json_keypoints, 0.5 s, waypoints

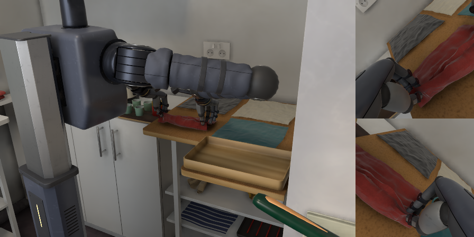R 489 -146 902, 13 10 -99, 94 32 15, 1, tips 15 33 124, 20 47 124, 5 52 124, -13 47 121, -27 49 109. L 448 41 903, 15 -5 -99, -99 0 -15, 0, tips 16 -41 123, 22 -55 125, 4 -54 125, -12 -49 122, -27 -51 109. Base. Camera -543 -867 1421, 71 59 -37, 63 -78 -3
{"right": {"points": [473.7, -157.9, 1020.8, 479.0, -149.5, 900.7, 498.6, -142.8, 903.9], "thumb": [14.7, 33.3, 124.0], "index": [20.2, 47.0, 124.4], "middle": [4.7, 51.7, 123.5], "ring": [-12.8, 47.4, 121.3], "little": [-27.4, 48.7, 109.4]}, "left": {"points": [430.5, 47.4, 1021.6, 438.3, 41.5, 901.6, 458.1, 41.4, 904.5], "thumb": [16.0, -41.2, 122.9], "index": [21.6, -55.3, 125.3], "middle": [4.1, -53.7, 124.9], "ring": [-12.4, -48.8, 121.9], "little": [-27.2, -51.2, 109.4]}, "base": [0.0, 0.0, 0.000]}

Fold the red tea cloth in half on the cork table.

{"right": {"points": [438.9, -166.4, 1003.1, 450.1, -156.1, 883.6, 469.1, -149.5, 887.7], "thumb": [16.7, 50.1, 118.1], "index": [19.9, 38.2, 121.2], "middle": [4.3, 51.0, 123.0], "ring": [-12.8, 48.0, 121.3], "little": [-27.4, 48.6, 109.4]}, "left": {"points": [395.6, 41.4, 1003.0, 410.0, 35.1, 883.7, 429.6, 35.0, 887.7], "thumb": [16.1, -52.1, 118.9], "index": [20.6, -46.4, 122.0], "middle": [4.3, -50.0, 123.0], "ring": [-12.4, -49.4, 121.9], "little": [-27.1, -51.2, 109.4]}}
